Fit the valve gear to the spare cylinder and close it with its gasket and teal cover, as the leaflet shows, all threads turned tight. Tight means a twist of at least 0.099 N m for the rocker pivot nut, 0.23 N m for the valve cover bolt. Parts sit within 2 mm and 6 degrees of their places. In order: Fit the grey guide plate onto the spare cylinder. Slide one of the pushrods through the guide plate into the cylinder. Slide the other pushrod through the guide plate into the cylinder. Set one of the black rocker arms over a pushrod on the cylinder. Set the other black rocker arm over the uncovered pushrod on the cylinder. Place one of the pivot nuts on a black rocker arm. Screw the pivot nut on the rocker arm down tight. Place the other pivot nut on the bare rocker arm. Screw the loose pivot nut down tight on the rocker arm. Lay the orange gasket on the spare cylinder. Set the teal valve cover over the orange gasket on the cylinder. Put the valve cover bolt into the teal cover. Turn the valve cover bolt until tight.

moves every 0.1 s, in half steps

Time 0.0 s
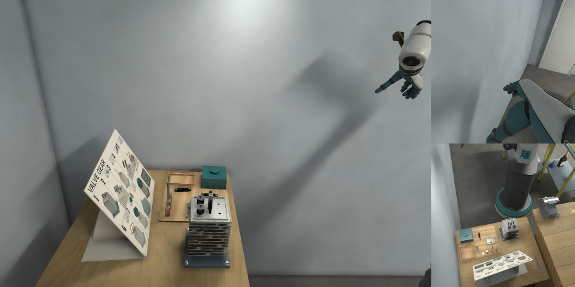C525 R669546496487581557597500523096t515488623i521606624m504606625r487607622l472604602e723519438

R499496498
R501492497
R500482496e503490503
R502466495e505472502
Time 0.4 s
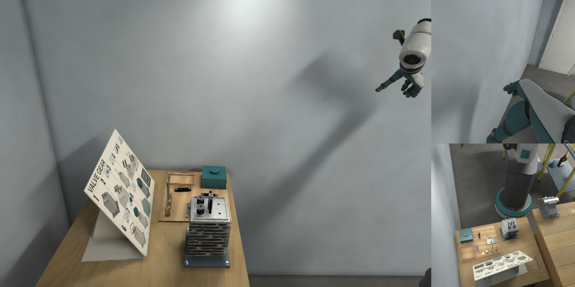C525 R669544496486581556597500523096t515488623i521606624m504606625r487607622l472604602e724518438

R502452495e504456500
R502446495501500502500e501450497
R501444497e500450496
R499448498e499452498
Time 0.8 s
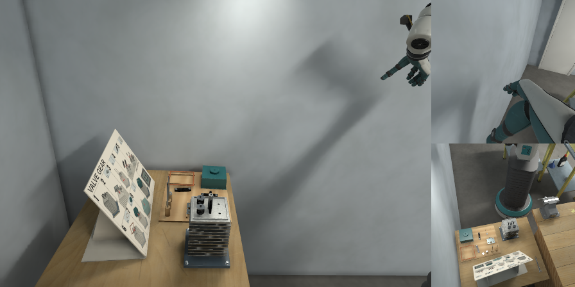C525 R670533496486581557597501523096t515488623i521606624m504606625r487607622l472604602e724507436

R497456499e499456503
R497458499e499456503
R497456499e498456501
R497456497e498456501
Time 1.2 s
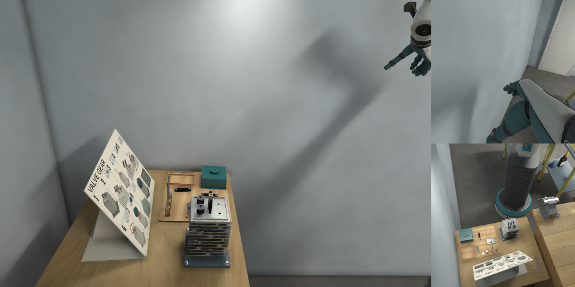C525 R670524496486581557597501523096t515488623i521606624m504606625r487607622l472604602e724496435

R497458497e499458503
R497460497e500460504
R497458499499500498500e499458503
R497458499e500458504
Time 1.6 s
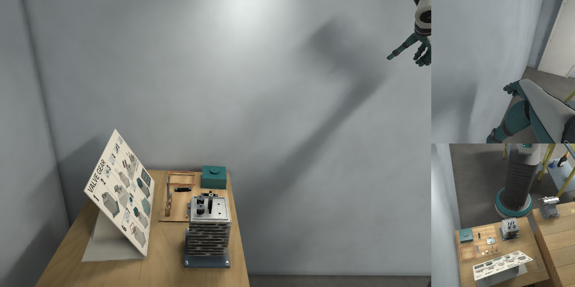C525 R670516496487582556597500523096t515488623i521606624m504606625r487607622l472604602e723486435

R497466497e503462507
R497478497e504476511
hold
hold
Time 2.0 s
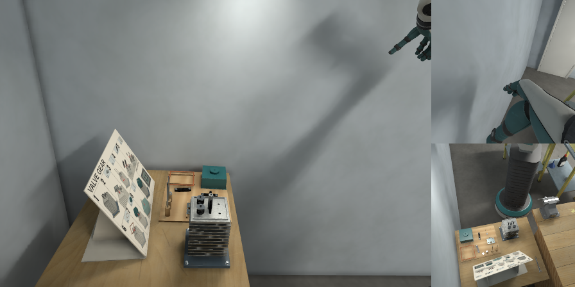C525 R669512496487581556597500523096t515488623i521606624m504606625r487607622l472604602e723480436

hold
hold
hold
B500499501
B502496507
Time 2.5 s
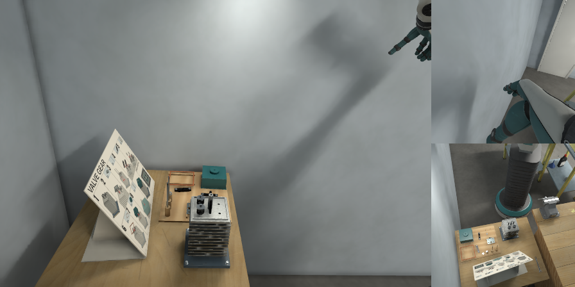C525 R669512496486582556597500523096t515488623i521606624m504606625r487607622l472604602e723480436

B504491517
B506485528
B508479537
B511474546
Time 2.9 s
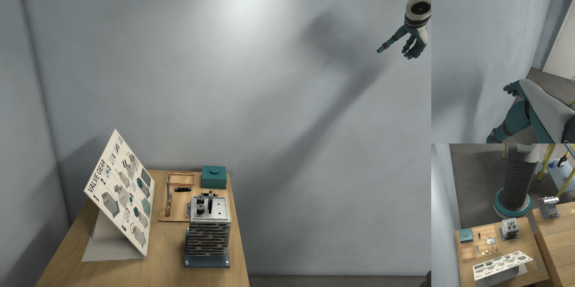C525 R657512500482581555595500531096t515488623i521606624m504606625r487607622l472604602e715481445

B513470554
B515466562
B516463566
B517460572
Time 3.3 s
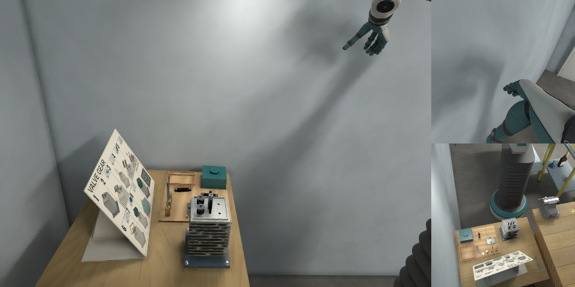C525 R627512508472582551588500547096t515488623i521606624m504606625r487607622l472604602e694480463

B518459576
B520457580
B520457579
B520457579
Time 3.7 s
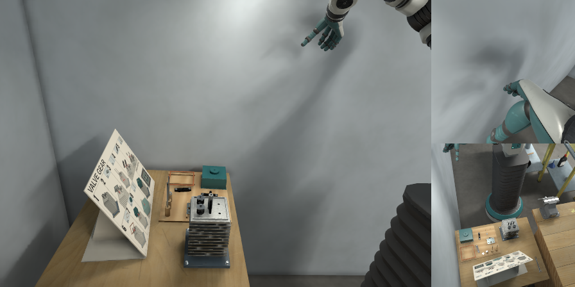C525 R586512509461582543574500567096t515488623i521606624m504606625r487607622l472604602e662480481

B519458578
B519458576
B517461571
B516464566
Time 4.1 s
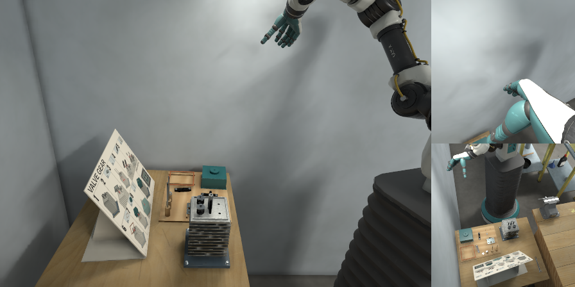C525 R547512500453582533557500582096t515488623i521606624m504606625r487607622l472604602e628480490

B514467560
B513471553
B510476545
B508481535
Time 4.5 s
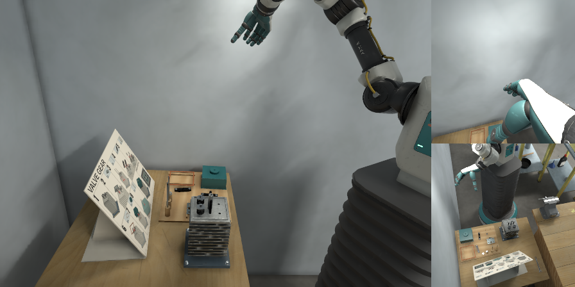C525 R521513489448582525543500590096t515488623i521606624m504606625r487607622l472604602e603480492

B506486525
B503492515
hold
hold
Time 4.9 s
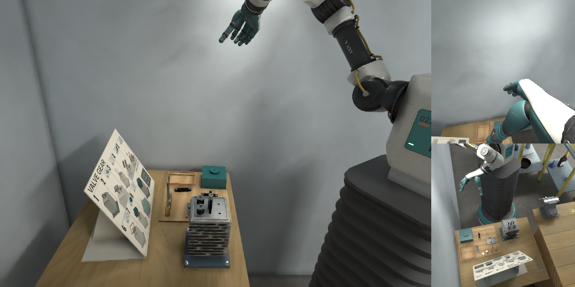C525 R513512484447582522538500592096t515488623i521606624m504606625r487607622l472604602e595480492

hold
hold
hold
hold
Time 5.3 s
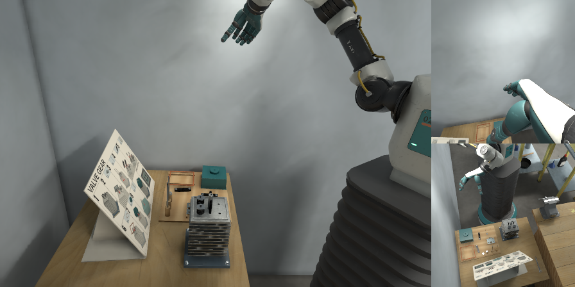C525 R514512484446581522538500592096t515488623i521606624m504606625r487607622l472604602e595480492

hold
hold
hold
hold
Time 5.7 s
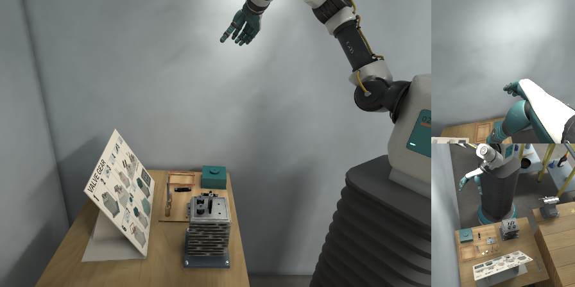C525 R514512484446582522538500592096t515488623i521606624m504606625r487607622l472604602e595480492

hold
R499500496
R495506493496498501500
R493514486492498501500
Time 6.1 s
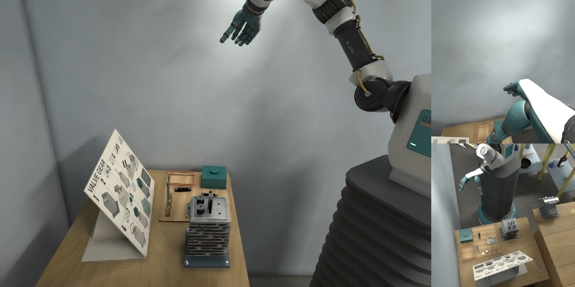C525 R513513484446582521538501593096t515488623i521606624m504606625r487607622l472604602e594480492

R487526477486496503500
R479538467480496503500
R476550458472494504500
R475560450465496504500
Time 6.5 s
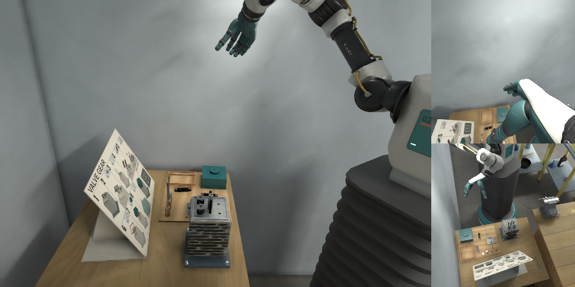C525 R509521477444582508535515592096t515488623i521606624m504606625r487607622l472604602e591483493

R475568439459498505500
R474574426450500504500
R477576417444504504500
R483576408436510500500
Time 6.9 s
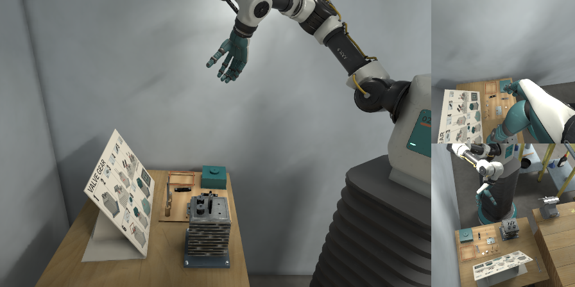C525 R504537462441578480535547581096t515488623i521606624m504606625r487607622l472604602e585490496

R487572402431516498500
R490568395425522494500
R492560392419532488500
R492550394414540481500
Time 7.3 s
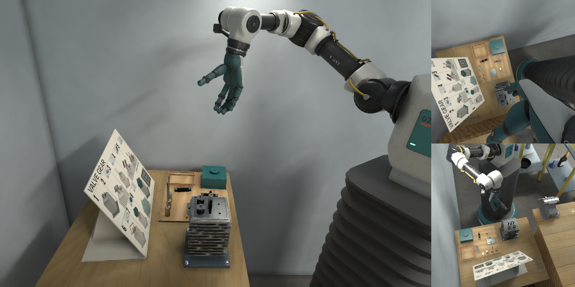C525 R501552439439563452549578539096t515488623i521606624m504606625r487607622l472604602e578501500

R491540403414548475500
R489528414413556468500
R483522425412562458500
R474518443413568451500
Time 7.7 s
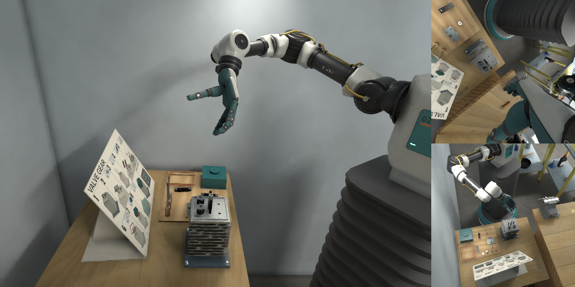C525 R498558421429545445568565466096t515488623i521606624m504606625r487607622l472604602e573517504

R465520464414572442500
R457524482414576436500
R452536503418578428500
R450548521423578424500
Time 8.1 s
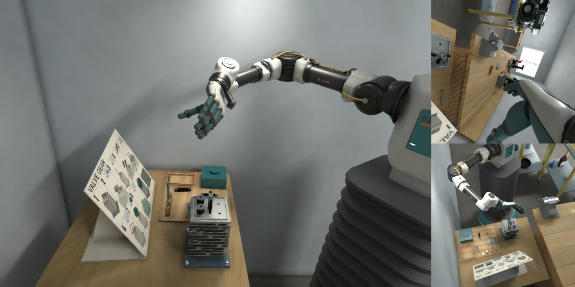C525 R489565417425551459546497411096t515488623i521606624m504606625r487607622l472604602e573535507

R451564535426578421500
R456578548430578422500
R465590556434576422500
R477596558442572426500
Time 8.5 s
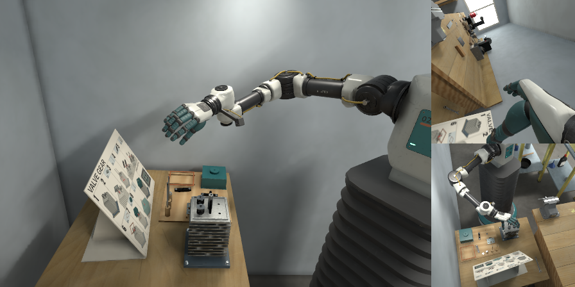C525 R480582427441573466476443421096t515488623i521606624m504606625r487607622l472604602e577553509

R489600555451568431500
R499598549459562436500
R510596543465556441500
R519586533474548448500
